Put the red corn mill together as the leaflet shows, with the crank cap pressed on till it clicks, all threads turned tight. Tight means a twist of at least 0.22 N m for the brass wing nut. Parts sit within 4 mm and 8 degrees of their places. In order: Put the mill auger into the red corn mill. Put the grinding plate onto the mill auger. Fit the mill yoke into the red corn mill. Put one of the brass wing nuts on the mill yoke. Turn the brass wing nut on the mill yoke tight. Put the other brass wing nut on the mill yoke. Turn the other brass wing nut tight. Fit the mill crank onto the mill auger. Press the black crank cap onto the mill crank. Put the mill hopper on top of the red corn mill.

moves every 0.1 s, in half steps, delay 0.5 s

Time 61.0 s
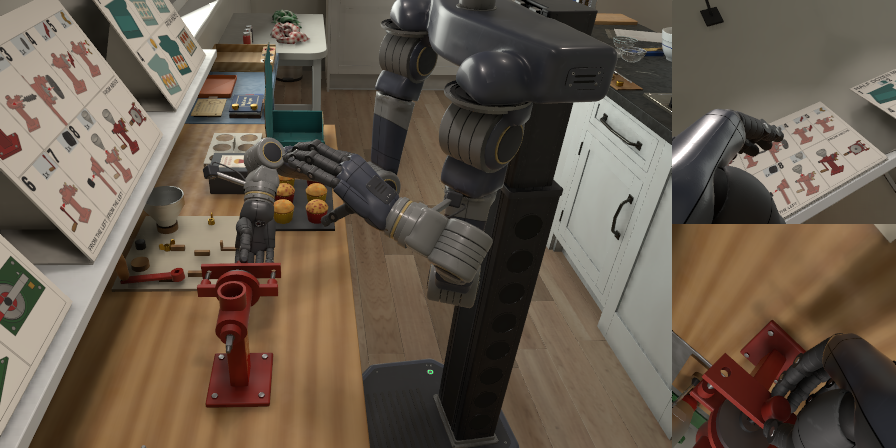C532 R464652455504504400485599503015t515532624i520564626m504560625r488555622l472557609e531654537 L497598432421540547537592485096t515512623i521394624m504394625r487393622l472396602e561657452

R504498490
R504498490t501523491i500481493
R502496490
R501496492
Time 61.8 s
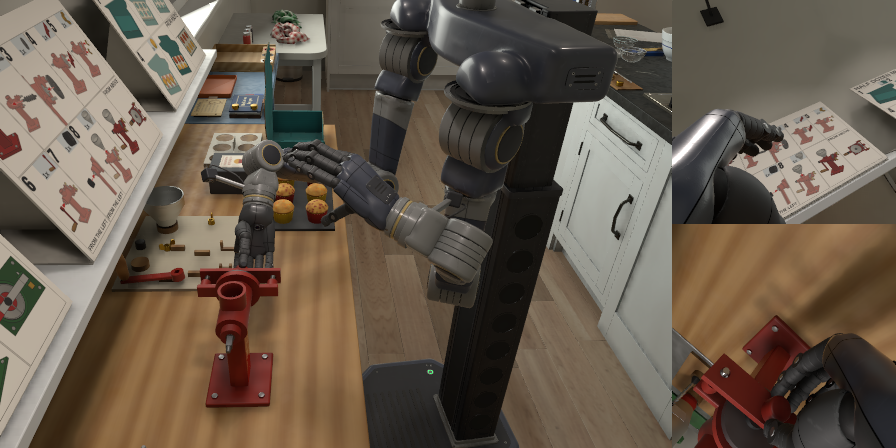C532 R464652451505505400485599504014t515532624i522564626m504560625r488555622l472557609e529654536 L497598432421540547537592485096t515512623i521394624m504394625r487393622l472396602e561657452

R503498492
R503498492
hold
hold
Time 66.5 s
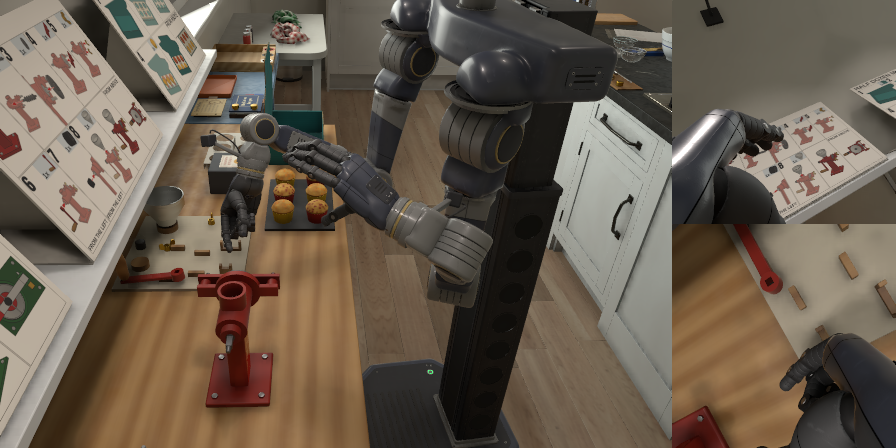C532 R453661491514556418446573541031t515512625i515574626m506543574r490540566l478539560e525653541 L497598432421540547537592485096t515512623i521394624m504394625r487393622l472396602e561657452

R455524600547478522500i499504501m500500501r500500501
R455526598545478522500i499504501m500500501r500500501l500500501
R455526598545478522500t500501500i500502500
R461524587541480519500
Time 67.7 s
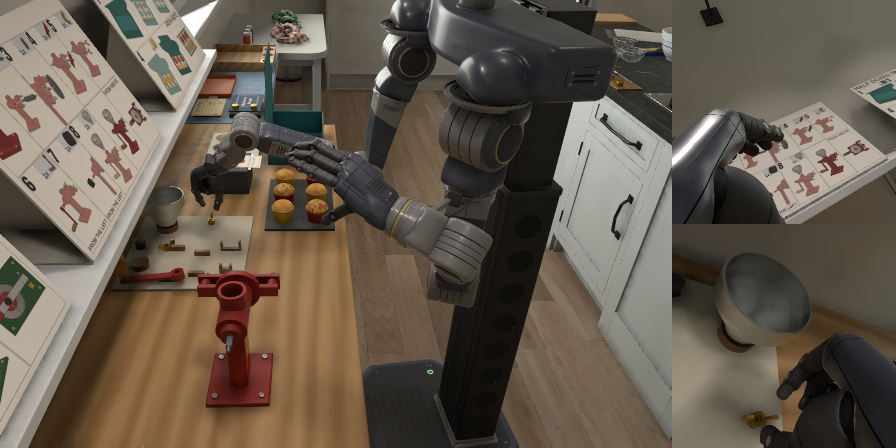C532 R428677550500600499409500542014t516526624i516567625m506544574r490540566l479539560e524654550 L497598432421540547537592485096t515512623i521394624m504394625r487393622l472396602e561657452

hold
R502498498
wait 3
R502512502
R504528503502500500500
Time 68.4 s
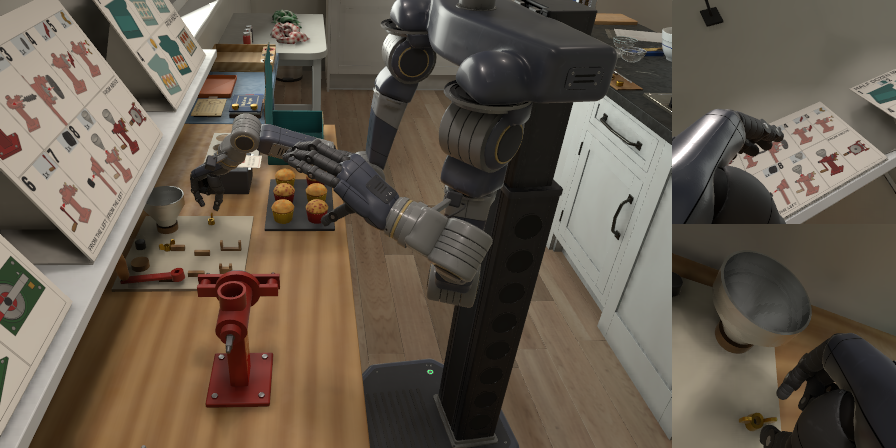C532 R428677550499600499410500543014t516526624i516567625m506544574r490540566l479539560e525654550 L497598432421540547537592485096t515512623i521394624m504394625r487393622l472396602e561657452

R504540503
R502542500
R502534502
R502520502
R502508500
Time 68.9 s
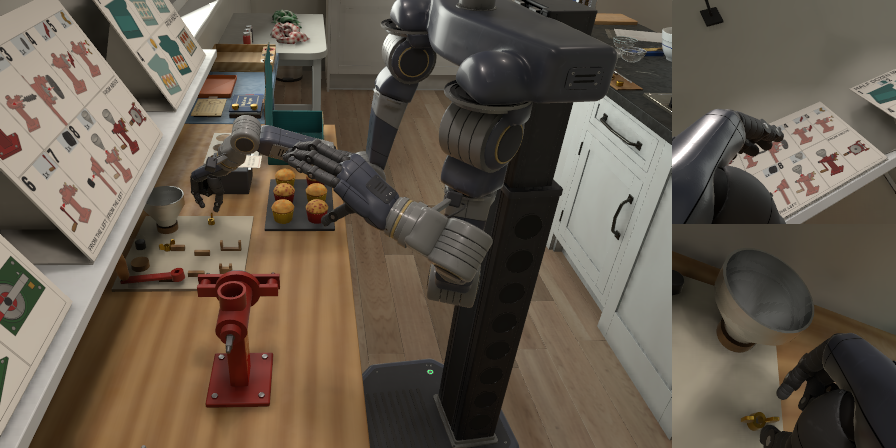C532 R428679550500600499410500543014t516526624i516567625m506544574r490540566l479539560e525654550 L497598432421540547537592485096t515512623i521394624m504394625r487393622l472396602e561657452

R502502500
hold
hold
hold
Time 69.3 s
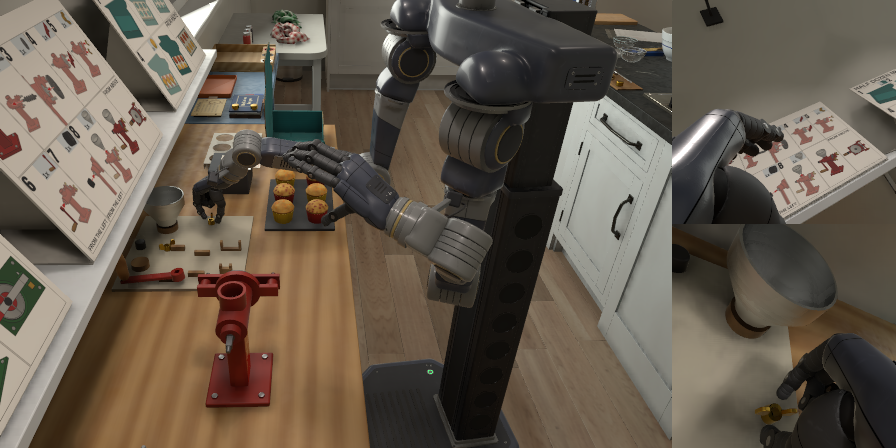C532 R428687550499600500409500543014t516526624i516567625m506544574r490540566l479539560e528655550 L497598432421540547537592485096t515512623i521394624m504394625r487393622l472396602e561657452

R502500500t499503500i499497500
R502502500498500498500t499504500
Rt500504500i500496500
Rt500504500i500496500
Rt500503500i500496500
Rt500503500i501495500
Rt500503500i501495500
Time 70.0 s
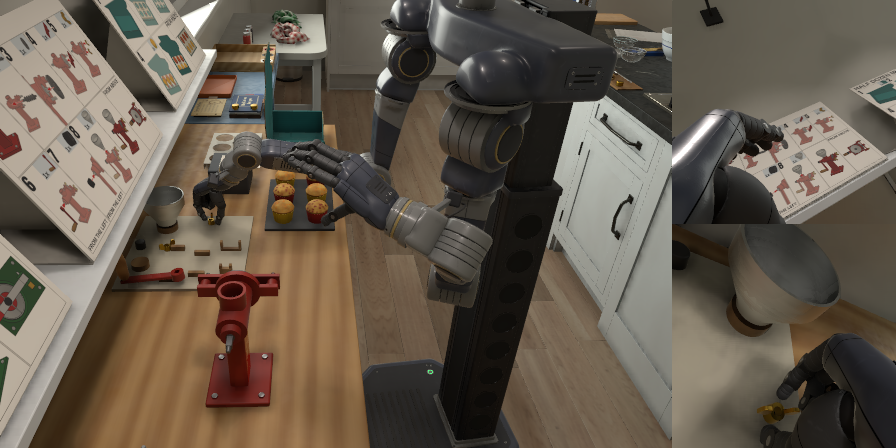C532 R428688550500600499410500543012t515527624i515566625m506543574r490540566l479539560e528655550 L497598432421540547537592485096t515512623i521394624m504394625r487393622l472396602e561657452

Rt500504500i501495500
Rt500502499i500496499
Rt501509497i501490496m500500498r500500498l500500498
Rt501515495i502485494m500500497r500500497
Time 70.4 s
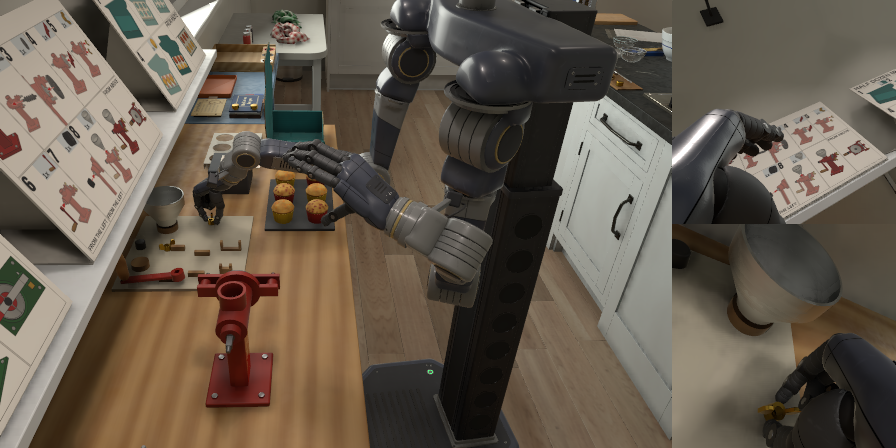C532 R428688550500600499410501543006t515531624i515563625m506543574r490540566l479539560e528655550 L497598432421540547537592485096t515512623i521394624m504394625r487393622l472396602e561657452

Rt502517494i503485494m500500497r500500497l501500497
Ri503485494m500500497r500500497
Rm500500497r500500497l501501497
Rm500500497r500500497
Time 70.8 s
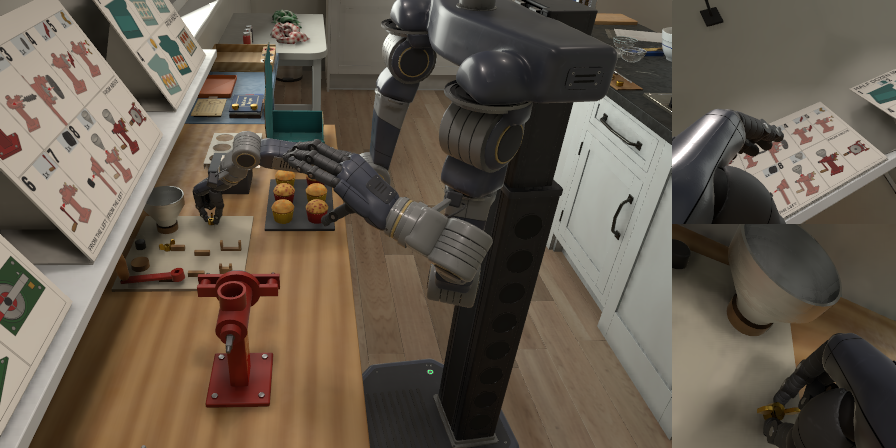C532 R428688550500600499410501543004t515533624i516560626m506543574r490540566l479539560e528655550 L497598432421540547537592485096t515512623i521394624m504394625r487393622l472396602e561657452

Ri502484494m500500497r500500497l500500498
Rm500500497r500500497l500500498
hold
Rm500500497r500501498l500501498
hold
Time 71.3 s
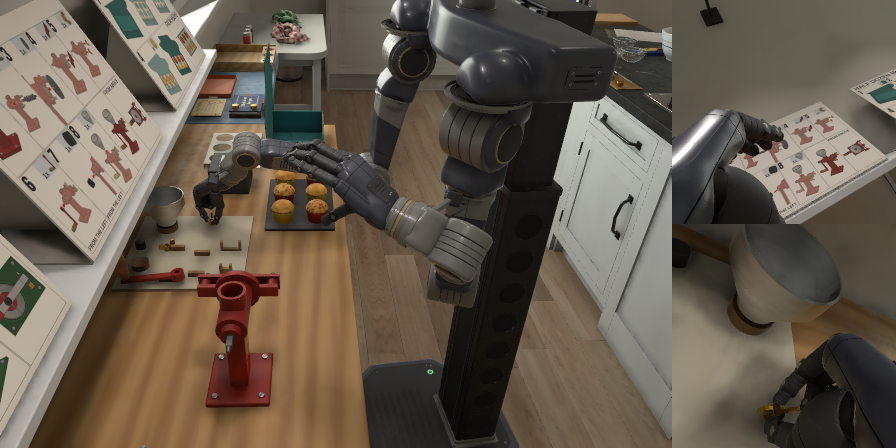C532 R428688550500600499410501543002t515534624i517559625m506544570r490540562l479540556e528655550 L497598432421540547537592485096t515512623i521394624m504394625r487393622l472396602e561657452

hold
R502470498498500502500m500501498r499501499l500501499
R507440497491500503500
R517434493472498508500
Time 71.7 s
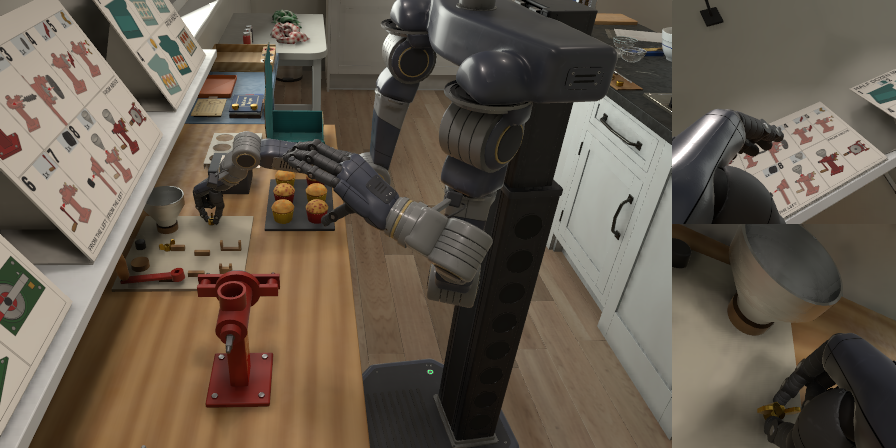C532 R428688550500600499410501543002t515534624i516559625m506544566r490540559l479540553e528655550 L497598432421540547537592485096t515512623i521394624m504394625r487393622l472396602e561657452

R529444487455496513500r500501499
R528456480449496516500
R519466473447496515500
R508474465445496513500
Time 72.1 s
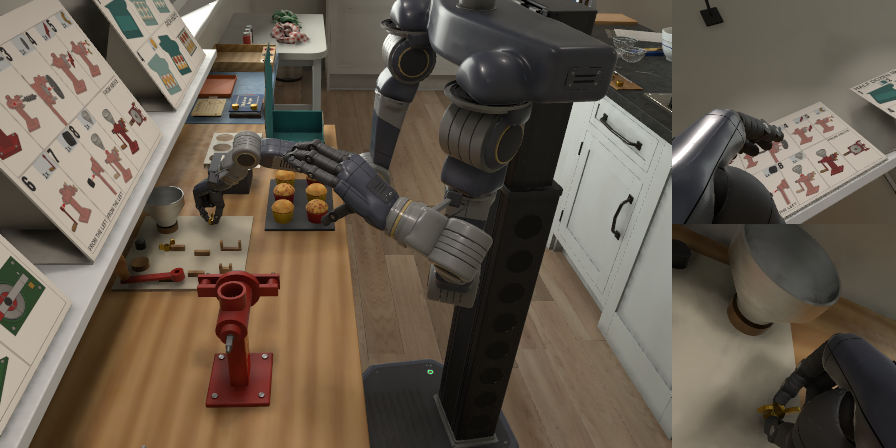C532 R428686550500600498410501543002t515534624i516559625m506544564r490541557l478541552e527655550 L497598432421540547537592485096t515512623i521394624m504394625r487393622l472396602e561657452

R500478464447496513500
R499482471460496511500
R499488482474498508500
R500494490
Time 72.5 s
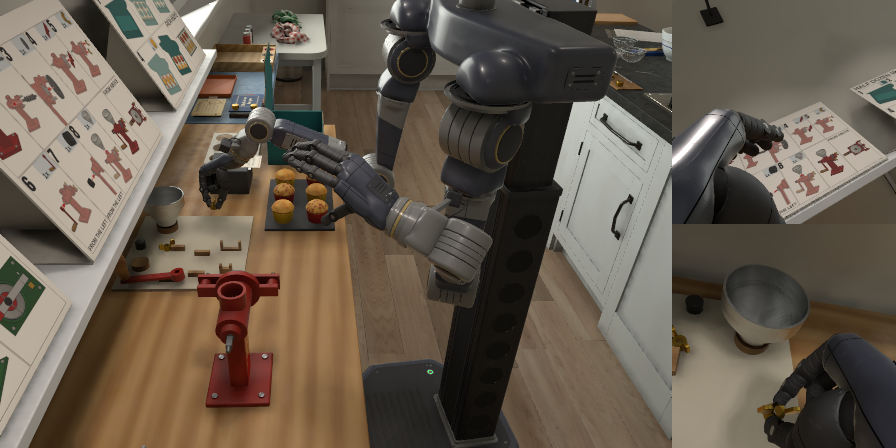C532 R432673546492595471408505540002t515534624i516559625m506545563r490542556l478542551e532656551 L497598432421540547537592485096t515512623i521394624m504394625r487393622l472396602e561657452

hold
hold
hold
B499503505
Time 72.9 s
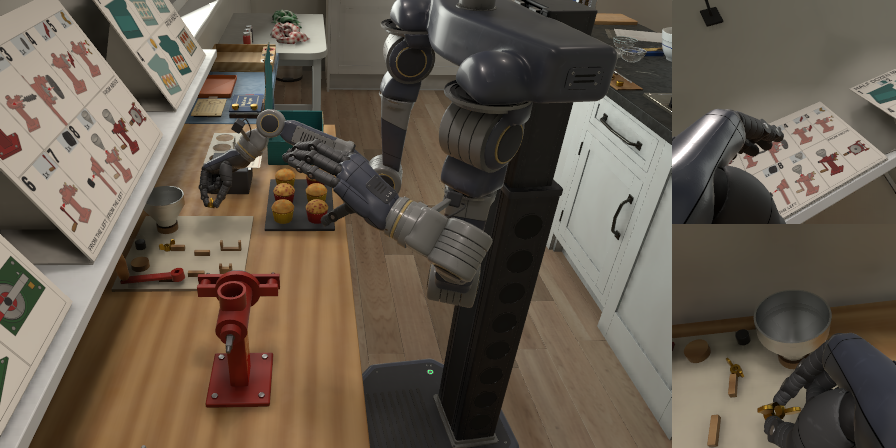C532 R432668538485577438407509535002t515534624i516559625m506545563r490542556l478542551e537657551 L497598432421540547537592485096t515512623i521394624m504394625r487393622l472396602e561657452

B494513519
B487525536
B482535550
B480539556
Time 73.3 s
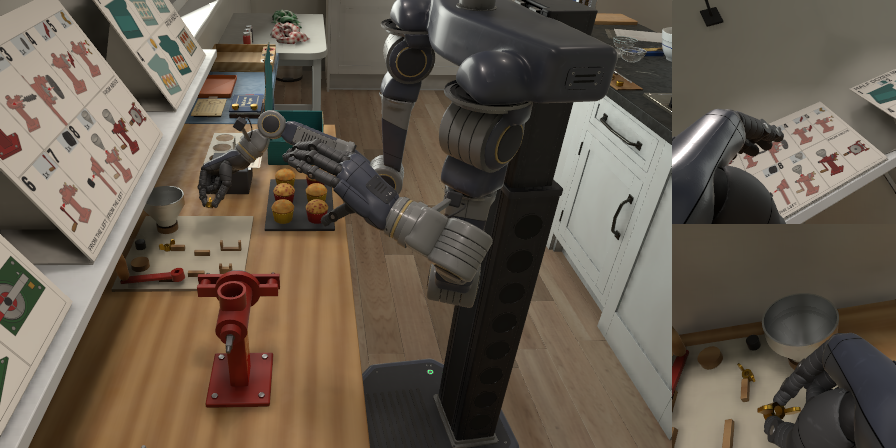C532 R432667536484574435406510534002t515534624i516559625m506545563r490542556l478542551e537657551 L497598432421540547537592485096t515512623i521394624m504394625r487393622l472396602e561657452

B481538554
B484530543
B491517526
hold
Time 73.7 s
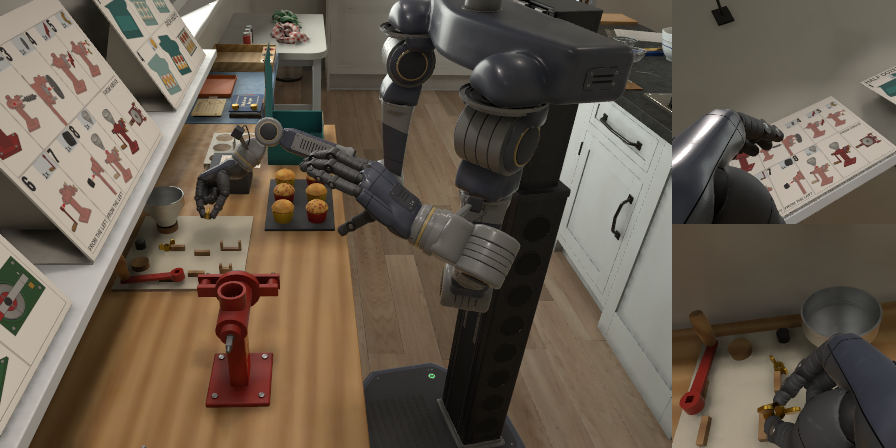C532 R435668515491574433404510524002t515534624i516559625m506545563r490542556l478542551e539657539 L510598418417540539538592488096t515512623i521394624m504394625r487393622l472396602e572657443

R494504511
hold
hold
hold
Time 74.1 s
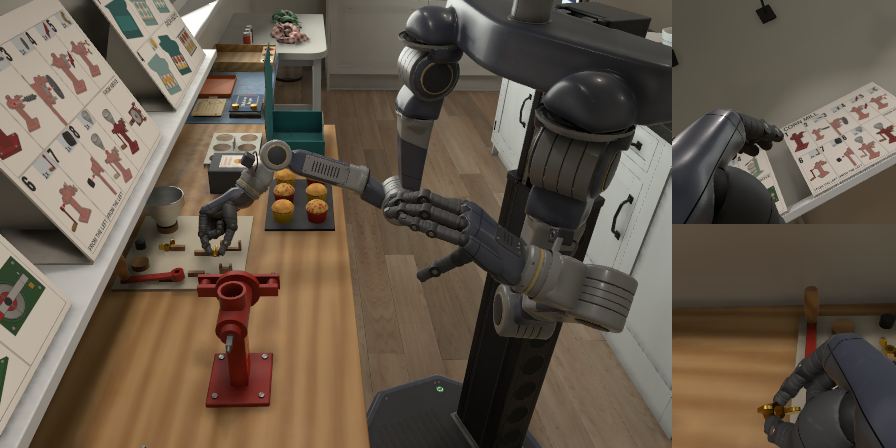C532 R445667484499575433401509512002t515534624i516559625m506545563r490542556l478542551e543657524 L531599397413539529539592494096t515512623i521394624m504394625r487393622l472396602e587657432

hold
hold
hold
R502492486486498502500
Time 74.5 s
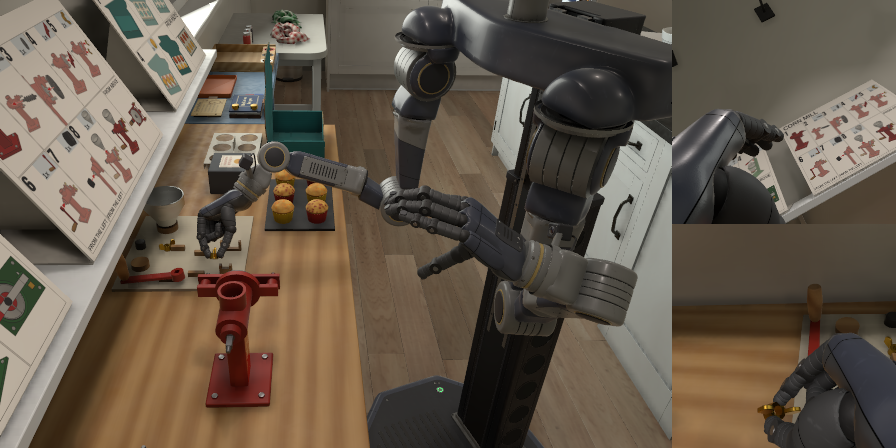C532 R443668486499574433401510512002t515534624i516559625m506545563r490542556l478542551e543657523 L530598399413540528540592493096t515512623i521394624m504394625r487393622l472396602e589657432

R507484469469498503500
R512478455455496503500
R511474447447496501500
R509472445445496503500
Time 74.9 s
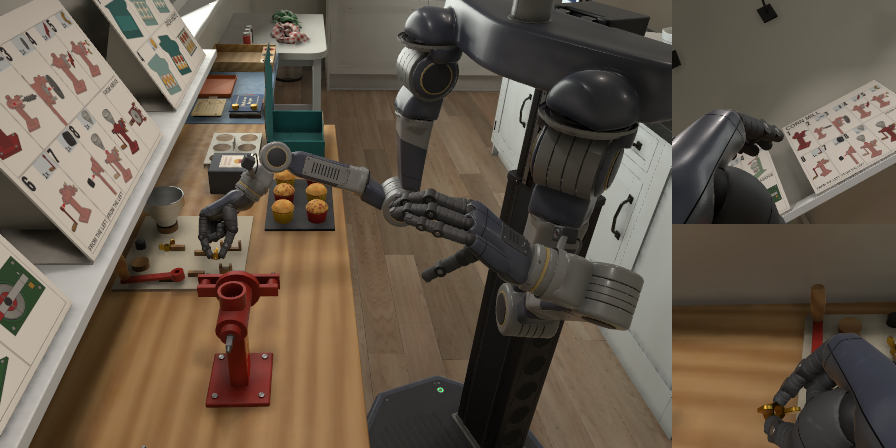C532 R445667485499574433401510512002t515534624i516559625m506545563r490542556l478542551e543657523 L531598398413540528539592494096t515512623i521394624m504394625r487393622l472396602e589657432

R512472443445496503500
R512472441445496503500t503515495r500501499
R510474443447496503500
R507480459459498501500
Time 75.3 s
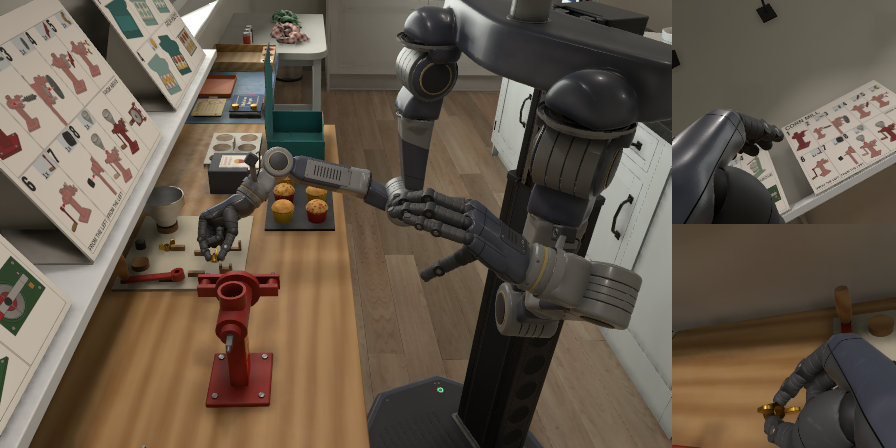C532 R446663476500555416401510507002t515534624i516559625m506545563r490542556l478542551e546657523 L531598398413540528539592494096t515512623i521394624m504394625r487393622l472396602e589657432

R505486472474500500500
R504492488488500500500
hold
hold
